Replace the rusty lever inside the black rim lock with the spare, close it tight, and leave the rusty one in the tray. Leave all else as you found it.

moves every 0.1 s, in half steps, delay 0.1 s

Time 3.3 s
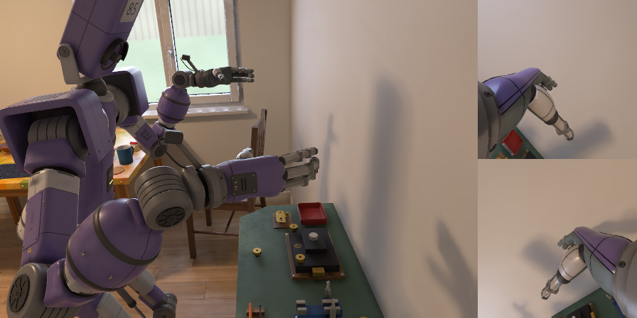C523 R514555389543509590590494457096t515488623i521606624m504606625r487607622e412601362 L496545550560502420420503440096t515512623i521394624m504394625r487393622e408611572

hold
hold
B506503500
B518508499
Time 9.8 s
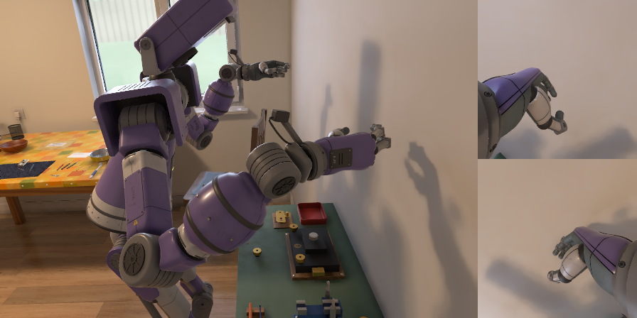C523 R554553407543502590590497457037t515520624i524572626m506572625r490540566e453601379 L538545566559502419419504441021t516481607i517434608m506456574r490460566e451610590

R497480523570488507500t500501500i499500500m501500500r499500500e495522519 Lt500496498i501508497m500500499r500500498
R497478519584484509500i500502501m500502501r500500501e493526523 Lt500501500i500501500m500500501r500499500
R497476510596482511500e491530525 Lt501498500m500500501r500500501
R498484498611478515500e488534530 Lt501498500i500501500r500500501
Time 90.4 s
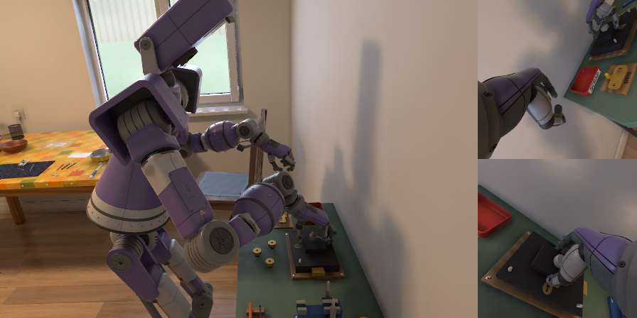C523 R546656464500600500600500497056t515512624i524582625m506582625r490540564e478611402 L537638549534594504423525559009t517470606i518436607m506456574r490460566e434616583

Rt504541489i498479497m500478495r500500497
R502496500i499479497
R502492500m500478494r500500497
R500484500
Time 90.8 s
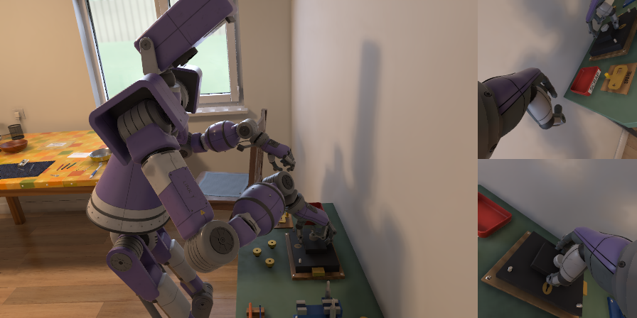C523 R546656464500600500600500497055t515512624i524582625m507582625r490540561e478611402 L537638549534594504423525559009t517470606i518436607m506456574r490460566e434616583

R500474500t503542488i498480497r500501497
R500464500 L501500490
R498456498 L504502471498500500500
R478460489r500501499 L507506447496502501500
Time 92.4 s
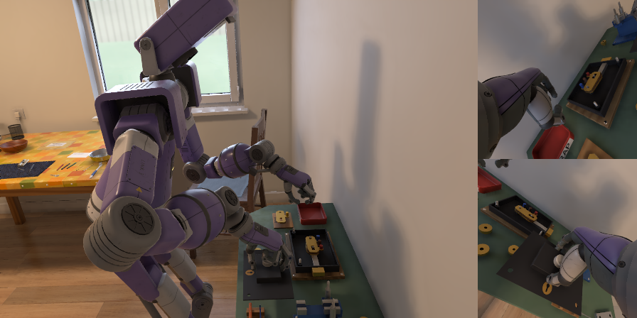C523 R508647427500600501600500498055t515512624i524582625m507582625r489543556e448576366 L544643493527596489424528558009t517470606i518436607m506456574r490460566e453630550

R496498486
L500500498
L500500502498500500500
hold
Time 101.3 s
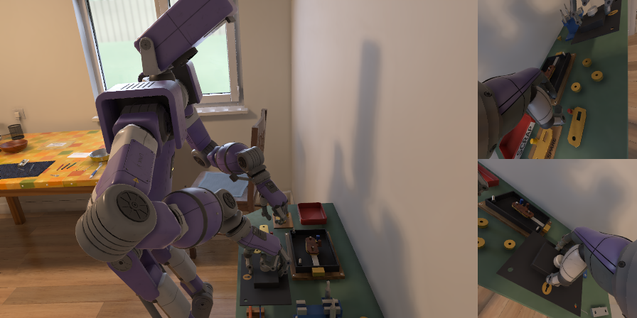C523 R507647424500600500600500498055t515512624i524582625m506582625r489543556e447569364 L520654489503600500433502574010t518470606i518436608m506456574r490460565e461623568

L551492459500464502500
L553498458500464500500
L551500461500464500500e534502437
L551498461500464500500e545492445
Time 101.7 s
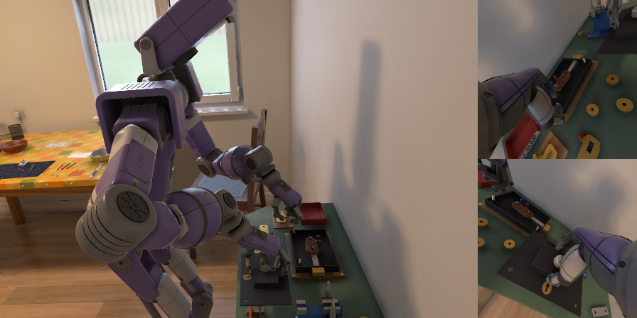C523 R507647424500600500600500498055t515512624i524582625m506582625r489543556e447569364 L530651481501600500416501554009t517470606i518436608m507456574r490460565e467626552

L553498460500464500500e540490440
L553500460498464500500e531490431
L551500459498464500500
L547502461500466500500e531482435
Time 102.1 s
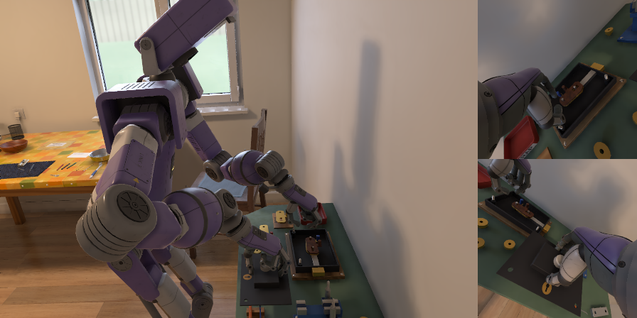C523 R508647424500600500600500498055t515512624i524582625m506582625r489543556e447569364 L541651472500600500405500530009t517471606i518436608m507456574r490460565e475624539

L542508466500470500500e536476455
L531518478500480498500e533480477
L518526487500488498500e524486497
L506522497e513492504
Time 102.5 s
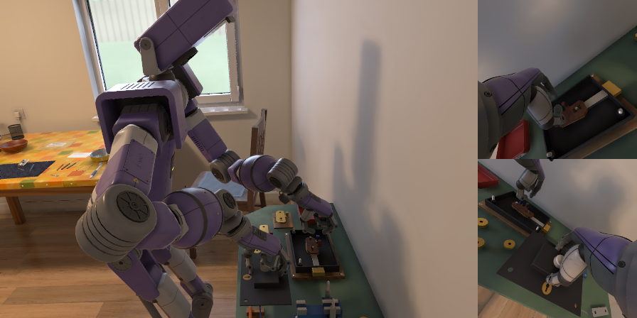C523 R508647424500600500600500498055t515512624i524582625m506582625r489543556e447569364 L550653465500600500400500509010t517471606i518436608m507456574r490460565e482620528

L502510500e505496503
L500502500500500500500
hold
hold
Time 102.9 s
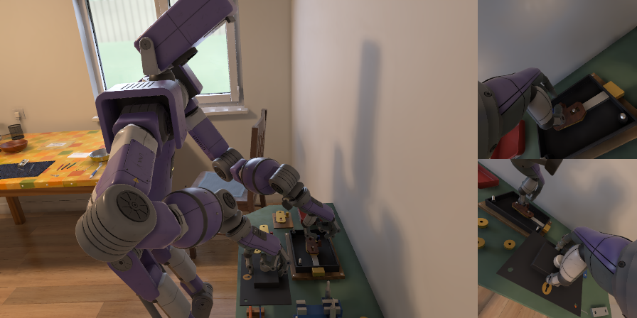C523 R507647424500600500600500498055t515512624i524582625m506582625r489543556e447569364 L551656465500600500400500507010t517471606i518436608m507456574r490460565e484619529

L498508502
L498520502
L498526502
L498522500t500497500i500503500
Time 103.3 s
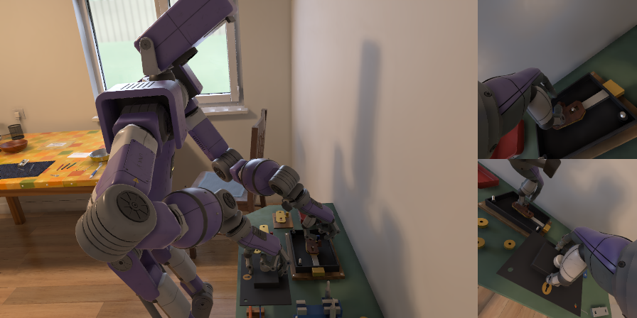C523 R507647424500600500600500498055t515512624i524582625m506582625r489543556e447569364 L551658465500600500400500507010t517471606i518436608m507456574r490460565e483619529

L498516500t501495500i501505500
L500508500
Lt500497500i500505500
Li500505500
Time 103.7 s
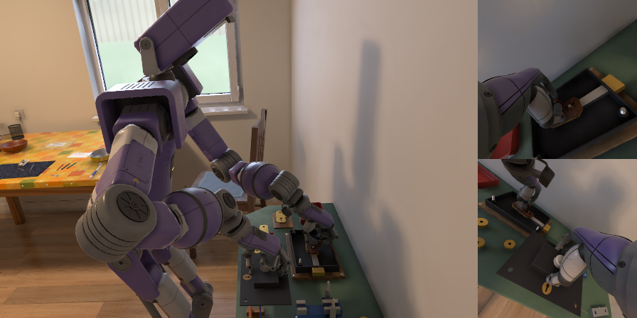C523 R507647424500600500600500498055t515512624i524582625m506582625r489543556e447569364 L551662465500600500400500507004t518467606i518440608m507456574r490460565e482620529

Rt502542487i498480497 Lt500503500i501505500
Lt500502500i500501500
Lt500498498i500502498
Lt501494498i501504497m500500497r500500497
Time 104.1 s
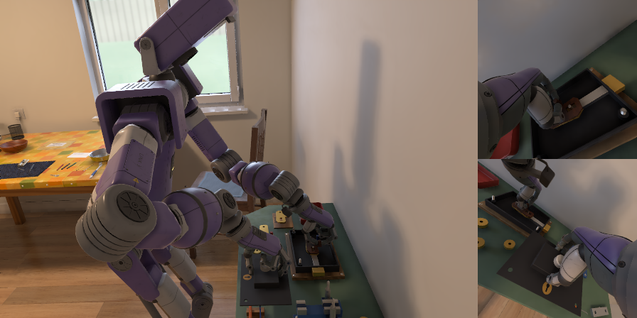C523 R507647424500600500600500498055t515512624i524582625m506582625r489543556e447569364 L551662465500600500400500507003t517468607i519444608m507456574r490460565e483620529

L498498500t501493497i501506496
L500492500i501505497m500500497r500500497
L500484502t500493497i501507497m500500497r500500497
L500474500t500495498i501506498m500500497
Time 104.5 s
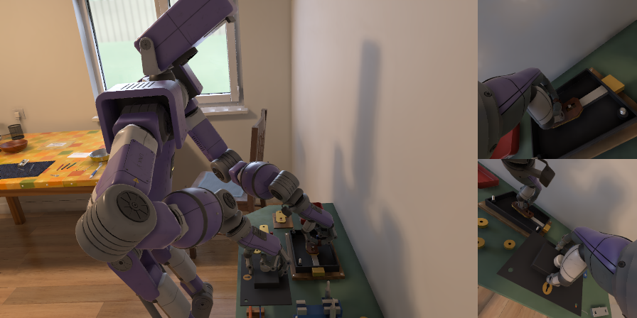C523 R507647424500600500600500498055t514512624i524582625m506582625r489543556e447569364 L551661465500600500400500507000t518465606i519445607m507456571r490460563e483620529

L501468506t500497499i500504498m500500497r500500497
L504468528500500498500t501498499i501503498m500500497r500499497
L506474558499500494500t501497499i501504498m500500497
L510486587499500492500t501496498m500500497r500499498e491508578
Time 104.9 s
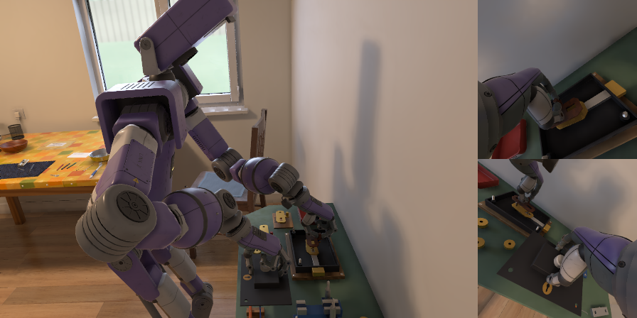C523 R507647424500600500600500498055t514512624i524582625m506582625r489543556e447569364 L551655467501600500400501507000t518465606i519445608m507456567r490459559e483619530

L512496603501500492500t500495498i501505497r500499498e486506591
L513500611501500490500t500494497i501506496m500499498e479504596
L513500607499500490500i501507496r500499499e472498591
L513500609499500490500e470492589
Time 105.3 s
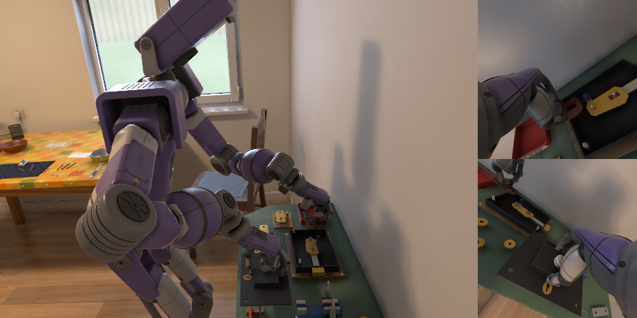C523 R507647424499600500600501498055t514512624i524582625m506582625r489543556e447569364 L554653488507600500401507507000t518465606i519445608m507456564r490458556e480621548

L513500609501500490500t501493497m500500499e470486587
L512504601501500490500
L510508583499500492500
L506522556499500496500
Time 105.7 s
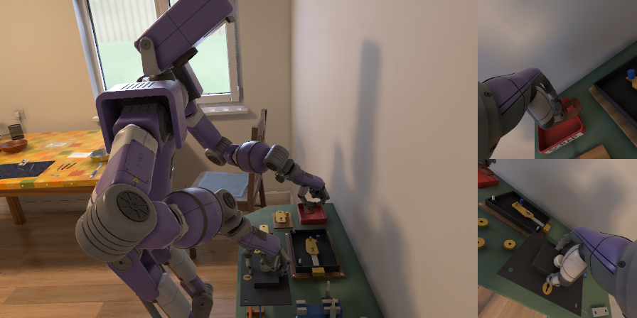C523 R507647424500600500600500498055t514512624i524582625m506582625r489543556e447569364 L557654510515599499401515507000t517465606i519445608m507455563r490457556e473619566

L504530526
L501520508
L500508502
hold
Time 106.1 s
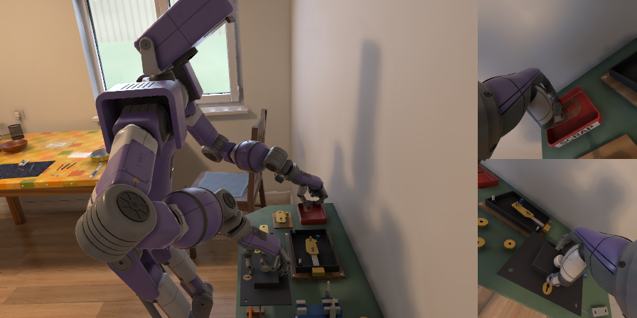C523 R507647424499600500600501498055t514512624i524582625m506582625r489543556e447569364 L558658518517599499402517507000t518465606i519445608m507455563r490457556e470618571

hold
hold
L498510502499502494500
L496520503499504490500
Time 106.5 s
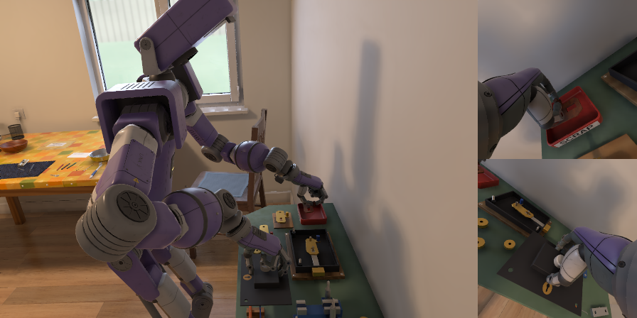C523 R507647424500600500600500498055t514512624i524582625m506582625r489543556e447569364 L558658518517598499402517507000t517465606i519445608m507455563r490457556e470618571

L496526503499504492500
L498524502
L500524500
L500522500t501495498i501505497
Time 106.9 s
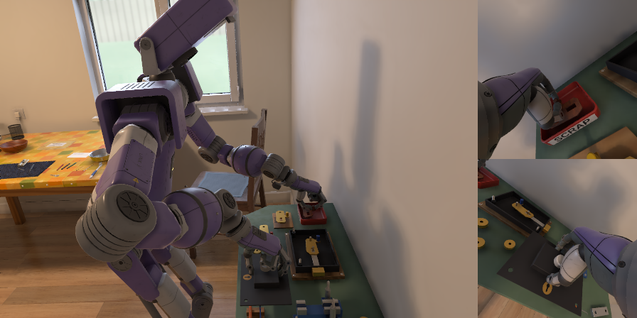C523 R507647424500600500600500498055t514512624i524582625m506582625r489543556e447569364 L558664518522598498403522509000t518465606i519445608m507455563r490457556e467619571

L500514500t500498499i500502499
Lt500501500i500499500
Lt500501500i500499500
Lt500502500i500498500
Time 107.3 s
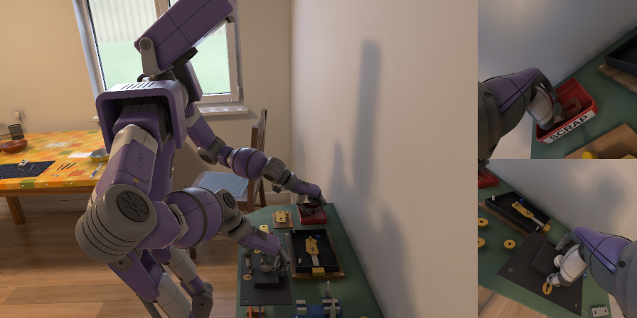C523 R507647424500600500600500498055t514512624i524582625m506582625r489543556e447569364 L558666518522598498403522509002t518466606i519444608m507455563r490457556e466620571

Lt500503500i500498499
Lt500505500i499496499
Lt500502500i499495500m500501503r500501502
Lm500501507r500501505
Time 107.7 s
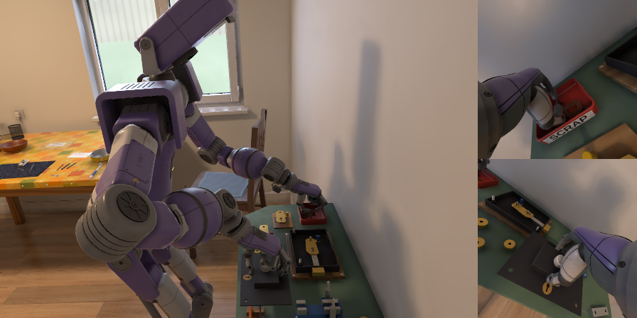C523 R507647424500600500600500498055t514512624i524582625m506582625r489543556e447569364 L558666518522598498403522509008t518470606i518440607m507455563r490457556e466620571

Lm500502507r500503506
L500498500t500499500i500499500m500501507r500502506
L500482500m499500505r500501505
L498460500t500501500i500498500
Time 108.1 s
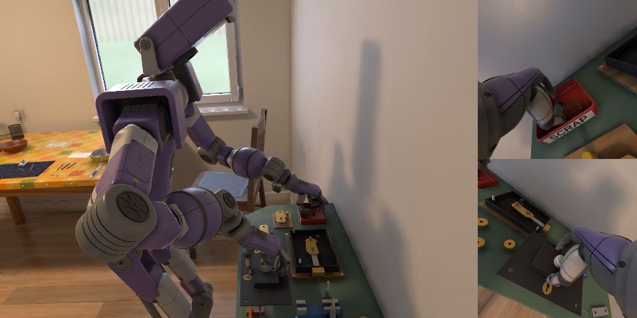C523 R507647424500600500600500498055t514512624i524582625m506582625r489543556e447569364 L558666518522598498403522509007t518470606i518437608m507457571r490460563e466620571

L492438499500500502500t500501500e511484521
L480432499499498506500i500499500r500500501e511484523
L451448495500496512500m500500501e498492516
L422474491501494520500e485502508
